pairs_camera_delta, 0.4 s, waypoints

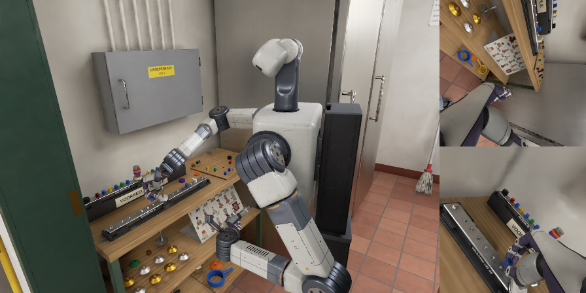R -296 219 1152, -7 92 38, -94 -19 29, 7, tips 15 34 124, 23 58 125, 6 55 125, -10 43 56, -22 42 50. L 89 259 1060, 62 -52 59, 41 -43 -80, 96, tips 15 12 123, 21 -106 124, 4 -106 125, -13 -107 122, -28 -104 102. Base. Camera 662, -4 -94 -34

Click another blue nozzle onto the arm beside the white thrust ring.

R: position x=-1 y=+1 z=+0 rotation rx=+0.0 ry=+0.0 rz=+0.2 grip=-7 thumb thumb_x=+0 thumb_y=+9 thumb_z=-3 index index_x=-1 index_y=-6 index_z=-2 middle middle_x=+0 middle_y=-3 middle_z=-1 ring ring_x=+0 ring_y=+0 ring_z=+0 little little_x=+0 little_y=+0 little_z=+0 | L: position x=+0 y=+0 z=+0 | base forward=+0 left=+0 turn_left=+0.0
